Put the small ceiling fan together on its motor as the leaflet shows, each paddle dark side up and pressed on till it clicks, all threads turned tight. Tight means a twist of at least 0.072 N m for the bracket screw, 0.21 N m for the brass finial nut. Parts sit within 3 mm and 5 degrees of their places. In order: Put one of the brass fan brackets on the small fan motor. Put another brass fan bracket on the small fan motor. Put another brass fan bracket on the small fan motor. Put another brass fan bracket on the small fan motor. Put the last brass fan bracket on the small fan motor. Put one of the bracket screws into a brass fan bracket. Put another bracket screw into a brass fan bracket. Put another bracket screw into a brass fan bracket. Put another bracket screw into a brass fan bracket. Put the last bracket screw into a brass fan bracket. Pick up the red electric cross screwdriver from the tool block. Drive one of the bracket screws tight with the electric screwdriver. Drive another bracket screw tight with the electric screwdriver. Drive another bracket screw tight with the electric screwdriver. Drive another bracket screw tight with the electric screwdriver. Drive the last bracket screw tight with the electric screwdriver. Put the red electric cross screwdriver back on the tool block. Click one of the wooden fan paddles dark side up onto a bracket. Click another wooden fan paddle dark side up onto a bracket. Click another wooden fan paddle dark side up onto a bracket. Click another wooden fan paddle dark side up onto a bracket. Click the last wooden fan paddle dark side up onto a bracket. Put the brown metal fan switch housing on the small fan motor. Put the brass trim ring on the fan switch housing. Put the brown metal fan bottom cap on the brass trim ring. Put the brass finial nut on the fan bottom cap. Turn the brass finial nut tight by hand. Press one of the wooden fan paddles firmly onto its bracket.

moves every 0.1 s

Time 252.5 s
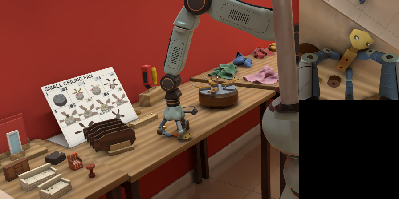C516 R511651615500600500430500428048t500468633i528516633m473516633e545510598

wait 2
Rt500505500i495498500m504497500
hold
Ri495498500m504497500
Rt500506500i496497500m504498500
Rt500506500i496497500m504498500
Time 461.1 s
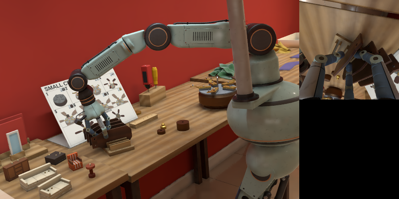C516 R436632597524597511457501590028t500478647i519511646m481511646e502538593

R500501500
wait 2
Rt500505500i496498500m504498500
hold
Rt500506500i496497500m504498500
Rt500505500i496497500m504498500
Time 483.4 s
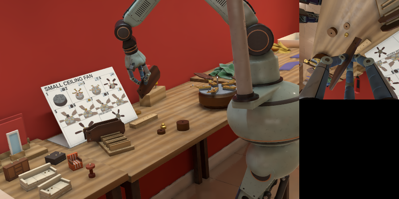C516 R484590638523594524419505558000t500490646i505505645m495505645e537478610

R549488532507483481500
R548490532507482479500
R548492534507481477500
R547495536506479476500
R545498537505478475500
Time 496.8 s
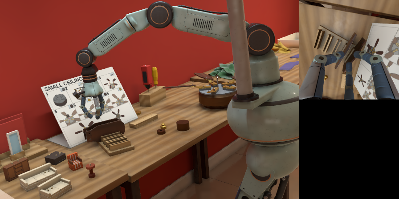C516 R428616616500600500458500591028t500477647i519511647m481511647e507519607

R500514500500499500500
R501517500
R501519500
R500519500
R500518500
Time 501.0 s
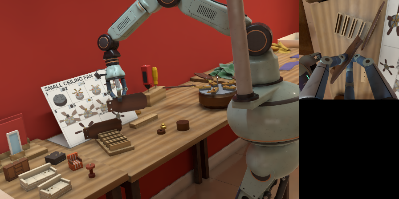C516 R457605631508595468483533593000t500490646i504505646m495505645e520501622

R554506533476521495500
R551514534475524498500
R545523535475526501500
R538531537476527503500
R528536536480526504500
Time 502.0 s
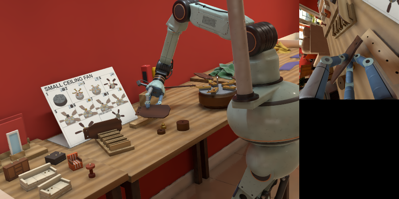C516 R484628659463558428531581550000t500490646i504505646m495505645e538521664

hold
hold
B497502500
B490507500
B479514500
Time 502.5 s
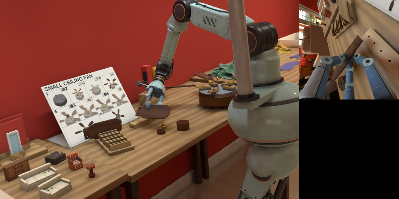C516 R485629656463559428531581550000t500490646i504505646m495505645e539521661

B468521500
B460527500
B455531500
B452532500
B452532500
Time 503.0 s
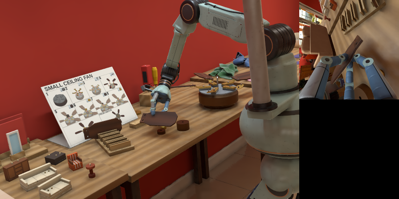C516 R491628628464559428531581550000t500490646i504505646m495505645e545521636

B455530500
B461527500
B469521500
B479514500
B490507500
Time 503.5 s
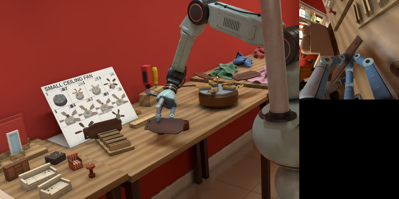C516 R496628607463559428531581550000t500490646i504505646m495505645e550520613

hold
R500501502499500500500
hold
hold
hold
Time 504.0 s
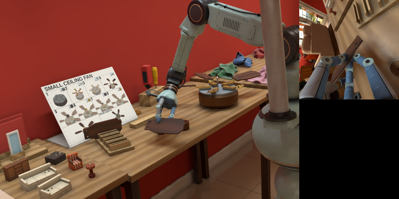C516 R496628608463558428531581550000t500490646i504505646m495505645e550521613

hold
hold
R504492505498504501500
R510483512496509503500
R517474521494515505500
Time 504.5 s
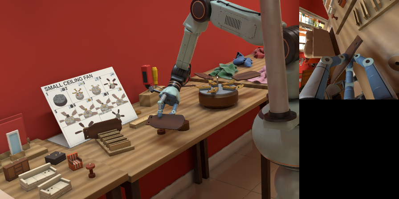C516 R499623611455555429533584543000t500490646i504505646m495505645e553518614

R522470528493520507500
R528469535492525509500
R532472539492527509500
R535477542494528509500
R539483544495530509500
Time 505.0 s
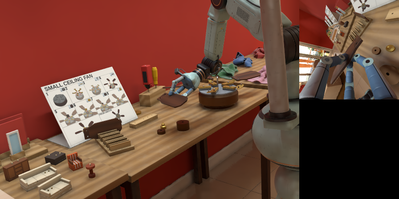C516 R514608633418536456533593515000t500490646i504505646m495505645e574508621

R541490542497529508500
R543495541498528508500
R545501538499527506500
R546506536500527505500
R548510533501526504500
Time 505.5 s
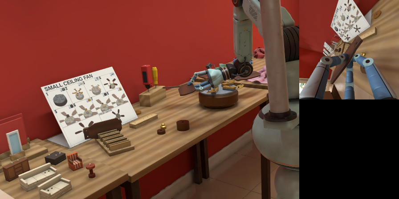C516 R539607656403524503524597497000t500490646i504505646m495505645e595508627

R549514530501524503500
R546517525501522502500
R542518520501520501500
R532517514501515500500
R522513509501510500500
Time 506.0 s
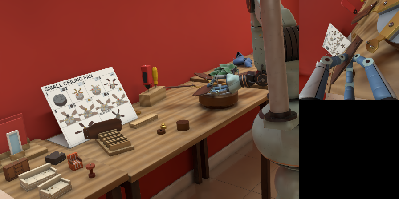C516 R561615668410521537519598492000t500490646i504505646m495505645e610516631

R511507505500505500500
R503503501500502500500
hold
hold
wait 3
R500501501
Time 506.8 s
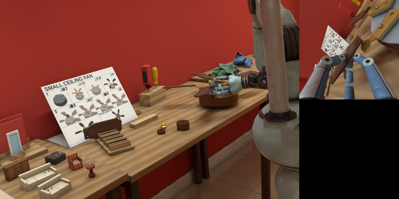C516 R563617669411521540519598491000t500490646i504505646m495505645e611517632

R501502501499499500500
R502503501498499500500
R502503501497499500500
R501504501498499500500
R501504501
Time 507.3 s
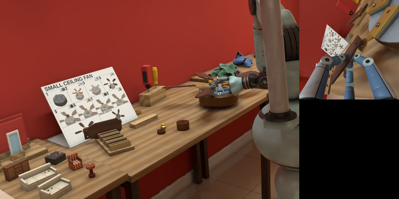C516 R563619669410522538519597489000t500490646i504505646m495505645e612519632

R501504500
R500504500
R500504499
R501504499
R501504500
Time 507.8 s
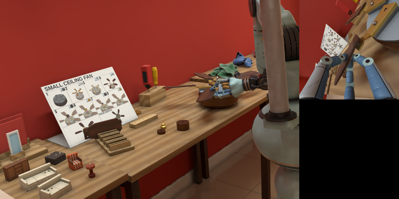C516 R564621669410522538519597489000t500490646i505504646m496505645e613521633

Rm537476456
hold
R500500500
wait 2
R500498500
R499496501
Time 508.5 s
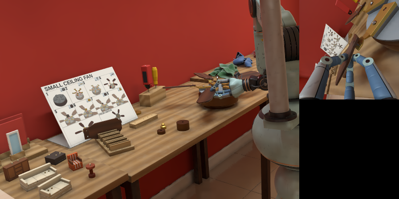C516 R564621669410522538519597489000t500490646i505504646m496505645e613521633

R499495501
R499494500
R499494500
R499495500
hold
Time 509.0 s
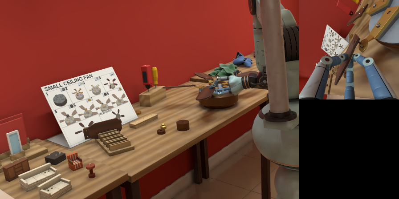C516 R563618670410522538519597489000t500490646i505504646m496505645e612518632

hold
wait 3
R500500500498500501500
R500501500495501502500
R501501500494502503500
R501501499493502504500
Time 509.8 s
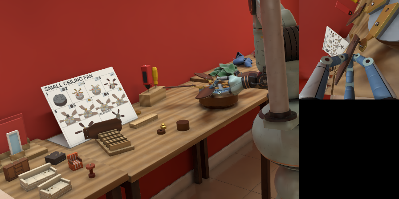C516 R563618670410522538517597483000t500490646i505504646m496505645e612518632

R501502499494501503500
R501503500
R501504500
R501504499
R500504499
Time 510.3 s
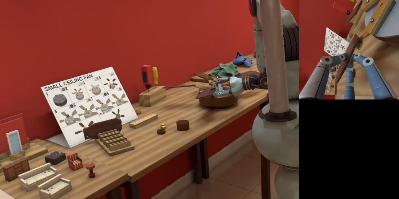C516 R564619669410522537514596478000t500490646i505504646m496505645e613520632

R500504500
R500504500
hold
hold
hold
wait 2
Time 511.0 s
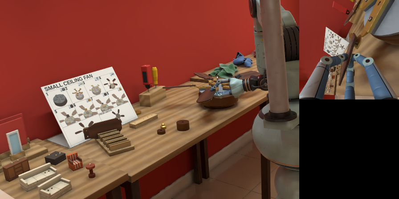C516 R564621669410522537514597478000t500489646i506503646m497506644e613521633

R500499501
R500497501
R499495501
R498493501
R499494500
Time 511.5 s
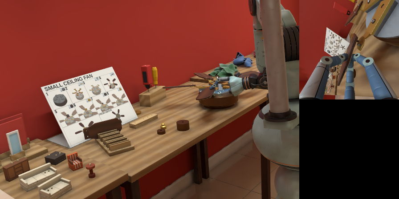C516 R563618669410522537514596478000t500490646i505504646m497506644e613519632

R499495500
hold
hold
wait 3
R500500500499500501500
R501501499497501501500
